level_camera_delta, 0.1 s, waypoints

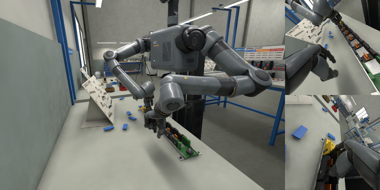R 33 371 925, 17 98 8, -7 -7 99, 23, tips 17 18 123, 26 72 125, 6 44 75, -13 40 66. L 50 323 542, -3 100 3, 49 4 -87, 12, tips 17 -26 123, 25 -66 125, 6 -44 75, -13 -40 67. Base. Camera 410, -1 27 96, 100 3 0

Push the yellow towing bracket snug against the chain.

R500499500501500500537t502470498i502521500m500500500r500500500 L500500500500500500501t500500500i500500500m500500500r500501499 B500500500
